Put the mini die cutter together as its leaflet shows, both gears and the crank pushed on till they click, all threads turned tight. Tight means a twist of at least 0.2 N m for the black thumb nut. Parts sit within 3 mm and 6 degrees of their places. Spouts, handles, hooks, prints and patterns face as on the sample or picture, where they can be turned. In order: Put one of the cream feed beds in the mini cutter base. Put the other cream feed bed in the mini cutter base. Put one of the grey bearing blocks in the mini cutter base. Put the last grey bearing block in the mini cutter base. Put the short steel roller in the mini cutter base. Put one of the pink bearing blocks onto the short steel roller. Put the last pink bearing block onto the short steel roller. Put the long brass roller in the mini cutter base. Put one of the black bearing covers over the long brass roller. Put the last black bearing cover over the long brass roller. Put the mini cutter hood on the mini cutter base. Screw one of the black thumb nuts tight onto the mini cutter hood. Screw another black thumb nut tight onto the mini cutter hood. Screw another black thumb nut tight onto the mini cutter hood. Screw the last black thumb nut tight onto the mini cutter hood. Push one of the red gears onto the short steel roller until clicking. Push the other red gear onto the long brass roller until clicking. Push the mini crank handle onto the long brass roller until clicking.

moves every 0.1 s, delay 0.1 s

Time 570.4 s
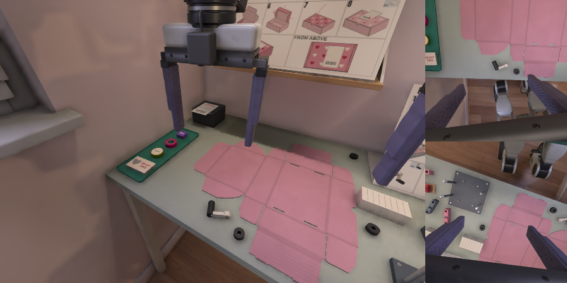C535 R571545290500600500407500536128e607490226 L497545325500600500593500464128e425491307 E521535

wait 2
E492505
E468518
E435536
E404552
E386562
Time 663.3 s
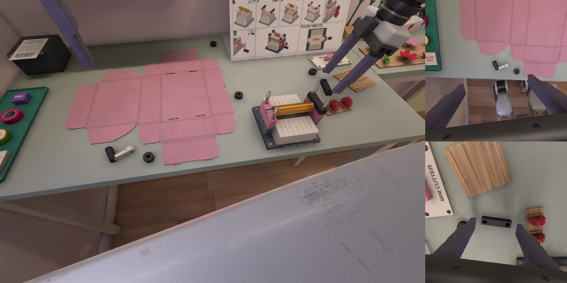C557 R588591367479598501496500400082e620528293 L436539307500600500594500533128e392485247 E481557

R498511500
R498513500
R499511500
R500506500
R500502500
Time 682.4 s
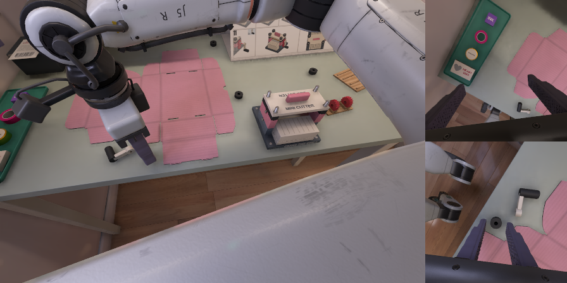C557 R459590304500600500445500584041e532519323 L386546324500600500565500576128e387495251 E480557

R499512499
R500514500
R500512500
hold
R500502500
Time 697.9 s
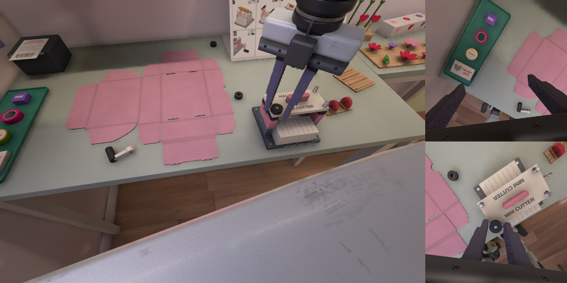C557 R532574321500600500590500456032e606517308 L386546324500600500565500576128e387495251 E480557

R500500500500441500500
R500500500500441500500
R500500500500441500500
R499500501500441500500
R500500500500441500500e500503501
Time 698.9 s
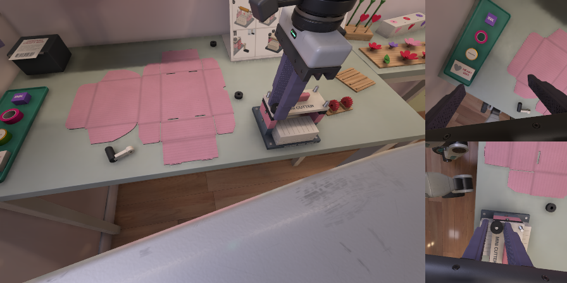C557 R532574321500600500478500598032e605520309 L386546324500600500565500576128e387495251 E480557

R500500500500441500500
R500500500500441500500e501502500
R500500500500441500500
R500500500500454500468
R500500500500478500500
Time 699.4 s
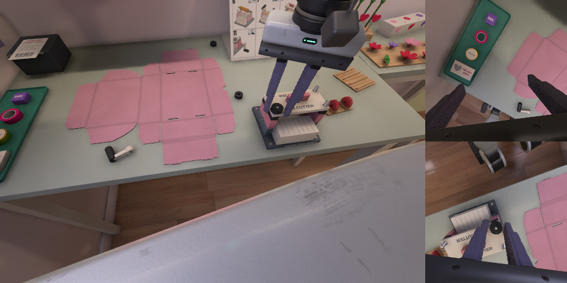C557 R532573321500600500403499522032e605522310 L386546324500600500565500576128e387495251 E481557

R500500500
hold
R500500500500500500500
hold
R500500500500513500500
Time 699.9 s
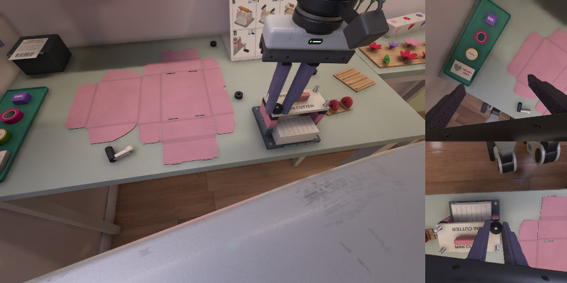C557 R532573321499600500400499503023e605523310 L386546324500600500565500576128e387495251 E481557

R500500500500537500500
R500500500500554500500e500495499
R500500500499559500500
R501500500499559500500
R501500500499559500500e501495498
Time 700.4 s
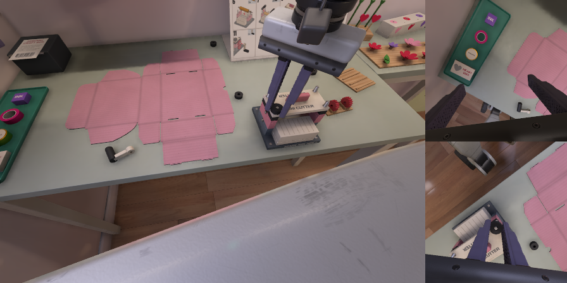C557 R532574321500600500426499567023e605522310 L387546324500600500565500576128e387495251 E480557

R501500500499559500500
R501500499499559500500
R501500499499559500500
R501500499499559500500e501495498
R501500499499559501500
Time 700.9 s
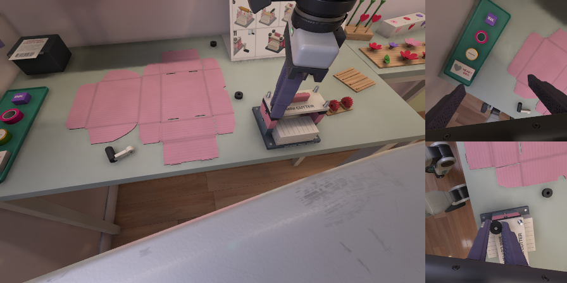C557 R532574321500600501528499596023e605520309 L386546324500600500565500576128e387495251 E480557

R501500498499559501500
R501501498499559501500e501495497
R501501498499559500500
R500501498499559501500
R500501498499559501500
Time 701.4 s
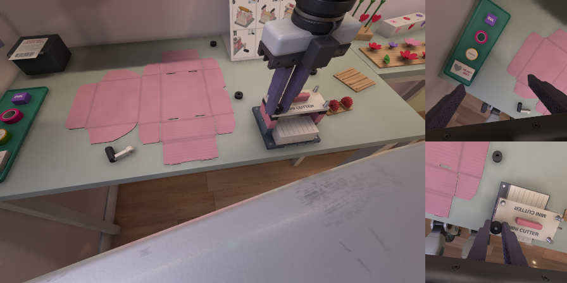C557 R532574321500600501599500516023e605517308 L386546324500600500565500576128e387495251 E481557

R500501498499559501500e502495497
R500501498499559501500
R500501498499559501500
R499501498500559501500
R499501498500546501500
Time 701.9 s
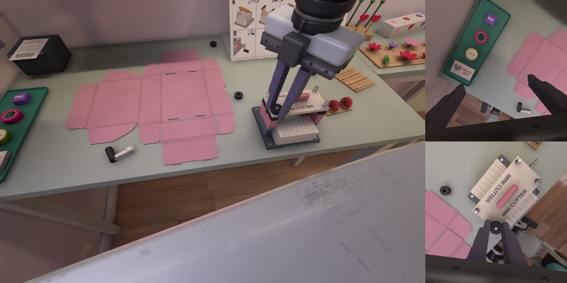C557 R532574321500600500558500418023e606515307 L386546324500600500565500576128e387495251 E481557

R499500498500522501500
hold
hold
R499500499500499501510
R499500499500499500509
hold
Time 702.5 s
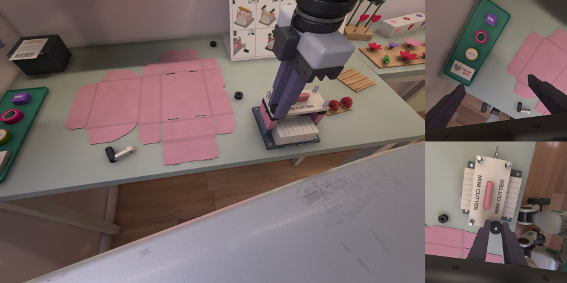C557 R532574321500600501519501402023e606515307 L386546324500600500565500576128e387495251 E480557

hold
hold
hold
hold
hold
R500500500500496501500
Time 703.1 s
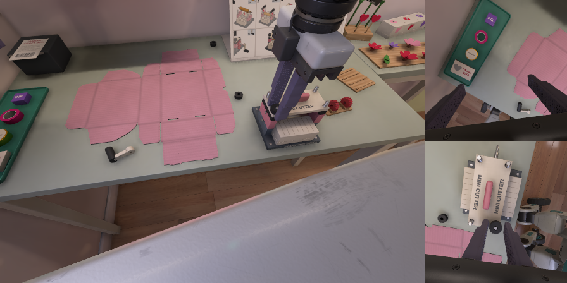C557 R532574321500600500519500402032e606515307 L386546324500600500565500576128e387495251 E480557

R500501500500475500500e501499499
R500500500500453500500
R499500500500443500500
R500500500500441500500
R500500500500441500500e500503501
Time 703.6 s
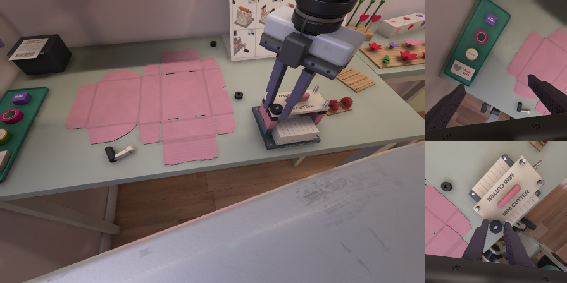C557 R532574321500600500578500438032e606516307 L386546324500600500565500576128e387495251 E481557

R500500500500441500500
R500500500501441500500
R500500500501441500500
R500500500500441500500e499502501
R500500500500441500500
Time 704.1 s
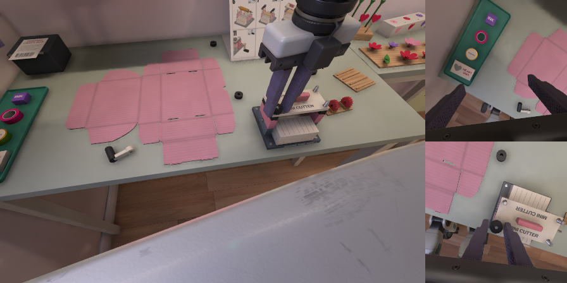C557 R532574321500600500590500543032e605518308 L386546324500600500565500576128e387495251 E480557

R500500500500441500500
R500500500500441500500e500503501
R500500500500441500500
R500500500500441500500
R500501500500441500500
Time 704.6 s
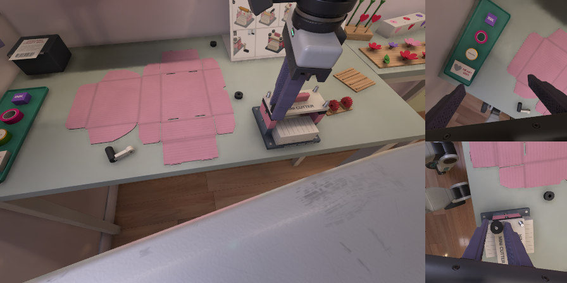C557 R532574321500600500500500600032e605520309 L387546324500600500565500576128e387495251 E481557

R500500500500441500500e499502501
R500500500500441500500
R500500500501441500500
R500500500501441500500e501502500
R500500500500441500500
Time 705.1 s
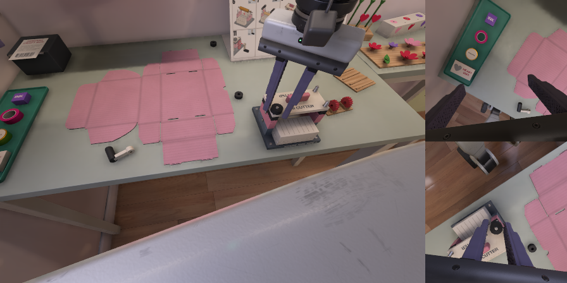C557 R532574321499600501410499543032e605522310 L386546324500600500565500576128e387495251 E481557

R500500500500441500500
R500500500500445500468
R500500500500466499500
R500500500500488499500
R500500500500498500500
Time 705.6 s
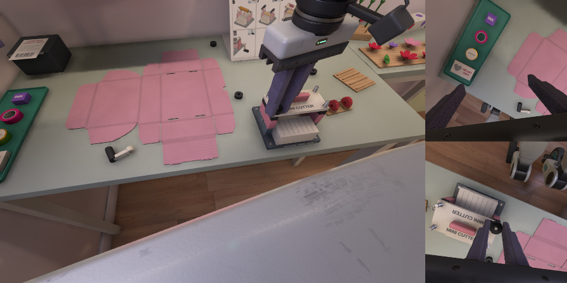C557 R532574321500600500409500460024e605524310 L386546324500600500565500576128e387495251 E480557

R500500500500504500500
R500500500500525500500e502495498
R500500500500547500500
R500500500500556500500
R500500500500558500500
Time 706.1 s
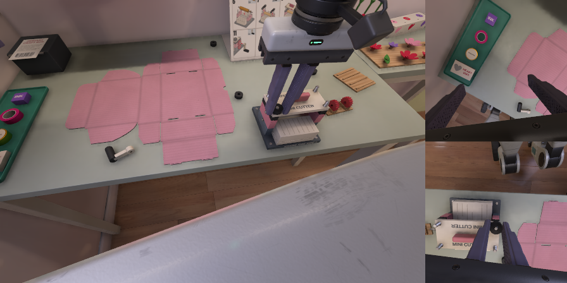C557 R532574321500600500400500505024e605523310 L386546324500600500565500576128e387495251 E481557

R500500500500558500500e502495498
R500500500500558500500
R501500500500558500500
R501500500500558501500
R501500499500558501500e502496497
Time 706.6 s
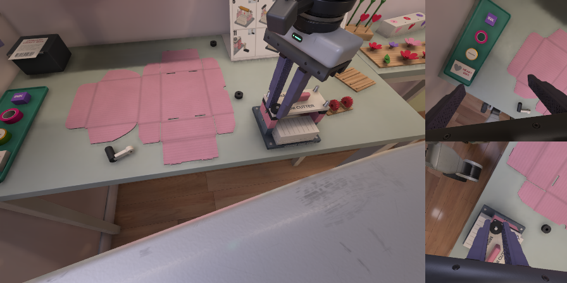C557 R532574321500600500459500591024e605521309 L386546324500600500565500576128e387495251 E480557

R501500499500558500500
R501500499500558500500
R501500499500558500500e501495498
R501500499499558500500
R501500498499558500500
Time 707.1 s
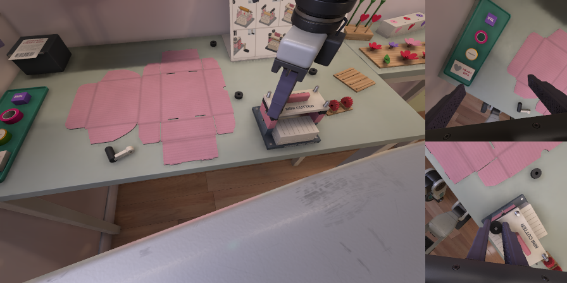C557 R532574321500600501563500577024e605519309 L387546324500600500565500576128e387495251 E480557

R501500498499558500500
R501500498499558500500e501493497
R500500498499558501500
R500500498499558501500
R500500498499558501500
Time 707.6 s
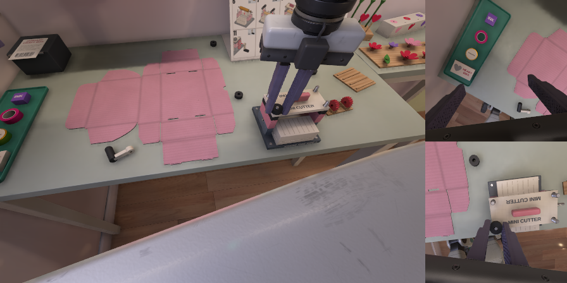C557 R532574321500600501598500478024e606516308 L386546324500600500565500576128e387495251 E481557

R500500498499554501500
R500500499500534501500
R501500500500513500500
hold
hold
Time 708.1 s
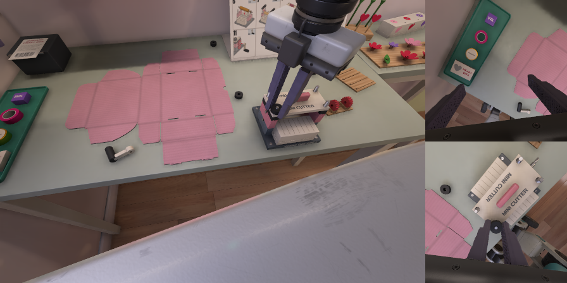C557 R532574321499600500567501425023e606516307 L386546324500600500565500576128e387495251 E480557

R501500500500501500510
hold
hold
hold
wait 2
R500489500
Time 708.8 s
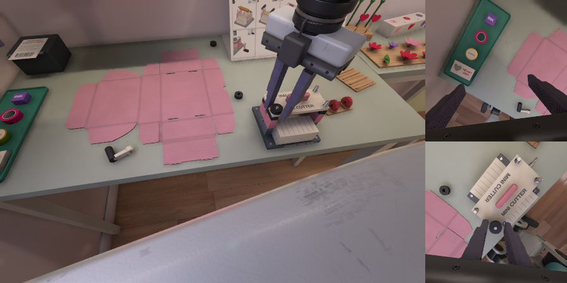C557 R532574321499600500566501425033e606516307 L386546324500600500565500576128e387495251 E480557

R501479501500498500508
R505476507500491499500e501490497
R512480516500481499500
R519488525500470499500
R524498531500463500500
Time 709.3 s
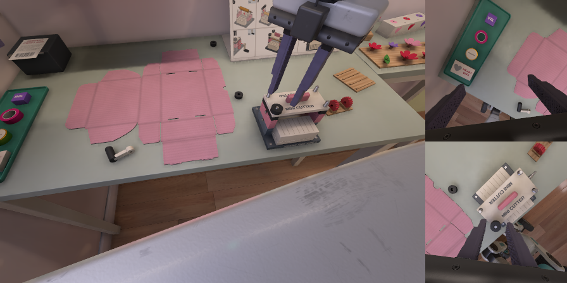C557 R535565325500600500576500435041e606513306 L387546324500600500565500576128e387495251 E481557

R526505533500459500500
R527508534500458499500
R526510534501457499500
R526511534501457500500e504505497
R526513534501457500500
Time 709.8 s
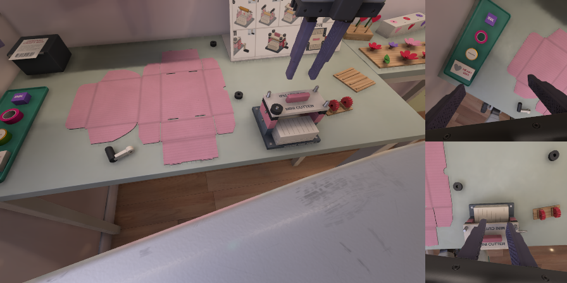C557 R549567342500600499600500505041e610520304 L386546324500600500565500576128e387495251 E480557

R526514534501458500500
R525515533501458500500
R525514533501457500500
R526514534501457500500
R526515535501457500500
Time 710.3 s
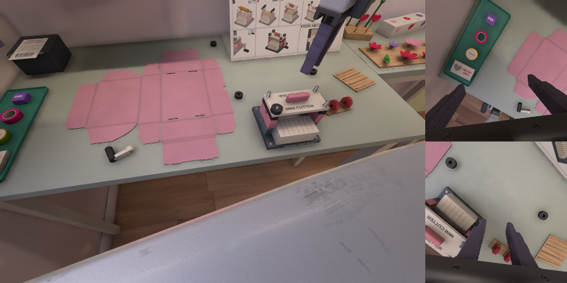C557 R563574361500600499565501576041e611523305 L386546324500600500565500576128e387495251 E480557

R526516535501457500500
R526516535501458499500e488500511
R525519533501460499500
R521521529501465500500
R514522520501476500500
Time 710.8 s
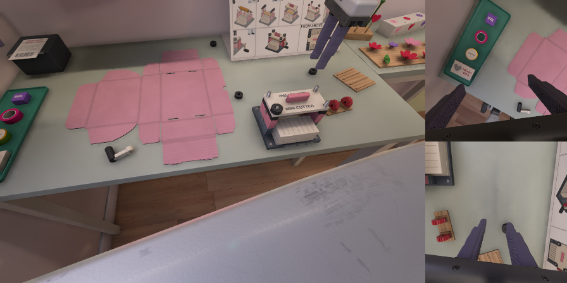C557 R578583379500600499492501600041e605524310 L386546324500600500565500576128e387495251 E480557

R507518511501487500500
R502510505
hold
hold
hold
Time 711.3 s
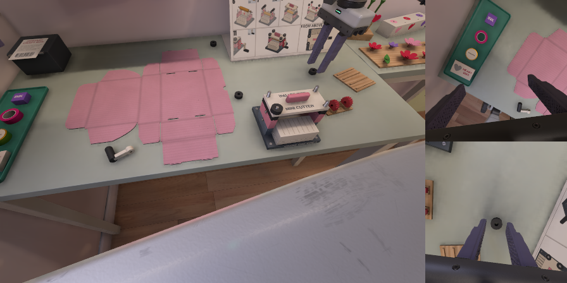C557 R582591385499600500469500595041e602527313 L386546324500600500565500576128e387495251 E480557

R500505500501499499500
R500511500
R500513500
R500511500
R500506500
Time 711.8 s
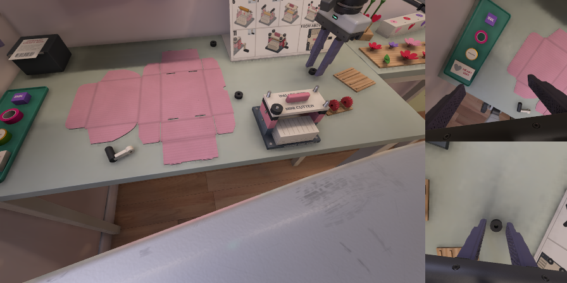C557 R582595385501600501468500595041e602528312 L386546324500600500565500576128e387495251 E480557

hold
hold
R500500500500500500460
hold
hold
hold
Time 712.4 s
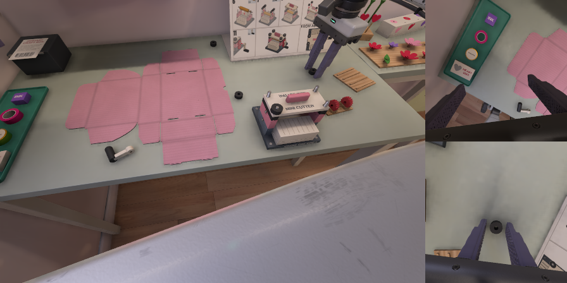C557 R582596385500600501468500595028e602529313 L386546324500600500565500576128e387495251 E480557

hold
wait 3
R500492500
R499484498500499500500
R495481490500492500500
R491481480499483500500
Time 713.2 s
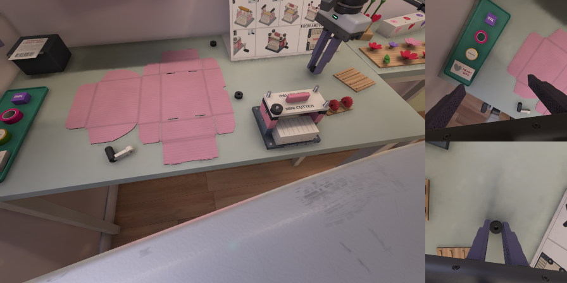C557 R582593385500600501468499595024e603528312 L386546324500600500565500576128e387495251 E480557

R486474469499473500500
R482468460499465500500
R481465455499460500500
R481465454499458499500
R479471453498458499500e512493485
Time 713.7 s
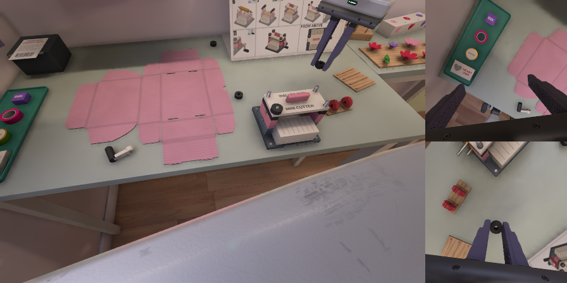C557 R574578367501600501423500564024e612525303 L386546324500600500565500576128e387495251 E481557

R476479451498459500500
R476485453498462501500
R478490459498467501500
R484497471498477501500
R490503483498487501500
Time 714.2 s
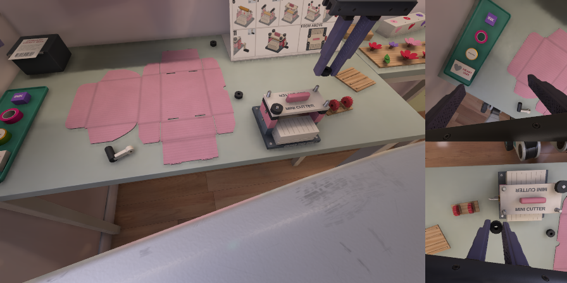C557 R562567343501600502400501497024e617523297 L386545324500600500565500576128e387495251 E480557

R495507492498494501500
R498507498499498500500
R500505500
hold
R500500500
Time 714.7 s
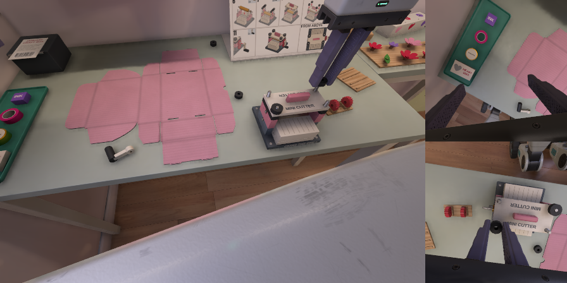C557 R559569338500600499401500484024e618524296 L386546324500600500565500576128e387494251 E480557

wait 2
R500501500501500500500
R500502501
R500504501
R500507500
R500508499
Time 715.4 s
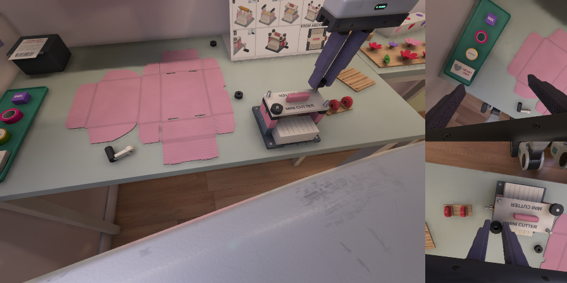C557 R559570338500600500401500484024e618524296 L386546324500600500565500576128e387494251 E480557

R500507500
R500504500
hold
hold
R500500500500524500500
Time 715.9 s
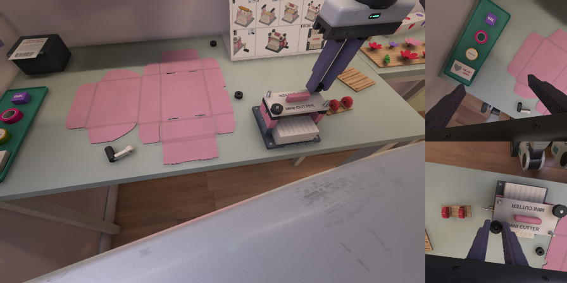C557 R559573338500600500401500484024e618525296 L386546324500600500565500576128e387494251 E480557

R500500500500548500500
R500500500500555500500
R500500500500556500500e502498498
R500500500500556500500
R500500500500556501500
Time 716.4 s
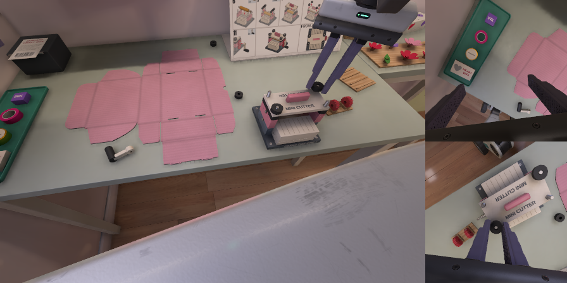C557 R559573338500600500419500558024e618525296 L387546324500600500565500576128e387495251 E481557

R500500500500557501500
R500500500500557500500
R500500500500556500500e501496498
R500500500501556501500
R500500500500556500500
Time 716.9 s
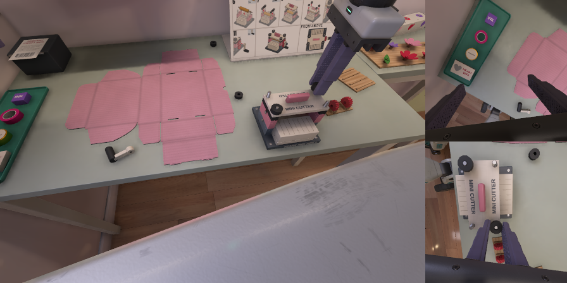C557 R559573338500600500512500599024e618525295 L386546324500600500565500576128e387495251 E480557

R500500500500556500500
R500500500500557500500
R500500500500557500500
R500500500500556500500
R500500500500556501500e501497498
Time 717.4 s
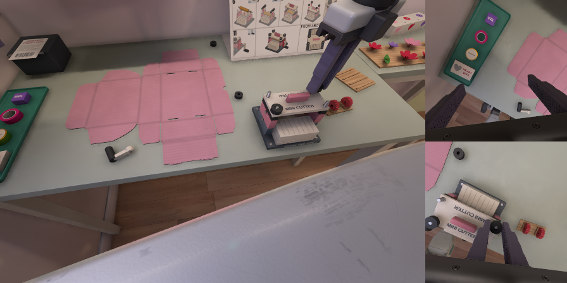C557 R559573338500600500593500537024e618525296 L386546324500600500565500576128e387495251 E481557

R500500500500557500500
R500500500500557500500
R500500500501556501500
R500499500501556501500
R500499500500557501500
